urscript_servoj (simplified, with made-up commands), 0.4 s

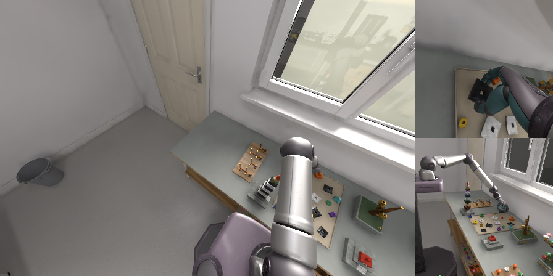R joints -17 83 -35 68 38 8 19, 707 -78 61, 0 0 -100, 81 -58 0, 55, tips 15 12 124, 23 81 126, 7 82 125, -10 43 56, -22 41 51. Torso joints 776. Base. Camera 2 199 933, 47 36 -80, 61 -79 0
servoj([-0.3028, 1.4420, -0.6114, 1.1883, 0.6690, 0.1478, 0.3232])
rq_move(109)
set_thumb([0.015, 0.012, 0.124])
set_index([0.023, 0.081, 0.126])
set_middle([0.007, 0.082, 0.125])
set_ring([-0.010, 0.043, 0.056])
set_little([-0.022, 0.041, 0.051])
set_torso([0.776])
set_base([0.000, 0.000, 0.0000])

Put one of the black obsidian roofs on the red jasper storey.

servoj([-0.2412, 1.3283, -0.5360, 1.3098, 0.6316, 0.0871, 0.2389])
rq_move(148)
set_thumb([0.016, 0.025, 0.123])
set_index([0.023, 0.073, 0.124])
set_middle([0.007, 0.076, 0.124])
set_ring([-0.011, 0.043, 0.056])
set_little([-0.021, 0.041, 0.052])
